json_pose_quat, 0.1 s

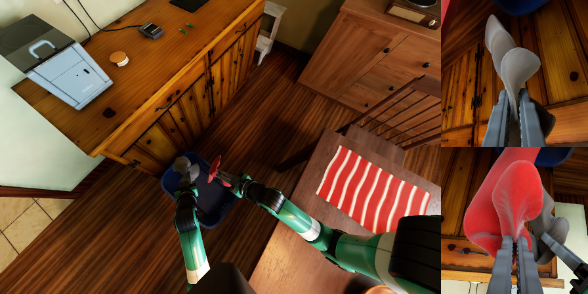R 333 -114 825, 76 20 -62, -25 97 0, 5. L 438 -3 778, 66 -31 -69, 42 91 0, 10. Base. Camera 242 -37 1455, 27 -24 -93, -66 -75 0
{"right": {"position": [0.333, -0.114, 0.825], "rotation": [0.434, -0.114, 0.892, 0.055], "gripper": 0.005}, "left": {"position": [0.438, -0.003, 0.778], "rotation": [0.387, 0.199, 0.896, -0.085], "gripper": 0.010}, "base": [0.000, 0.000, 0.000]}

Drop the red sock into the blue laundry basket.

{"right": {"position": [0.332, -0.097, 0.785], "rotation": [0.397, -0.136, 0.906, 0.053], "gripper": 0.000}, "left": {"position": [0.447, 0.011, 0.740], "rotation": [0.367, 0.186, 0.908, -0.076], "gripper": 0.006}}
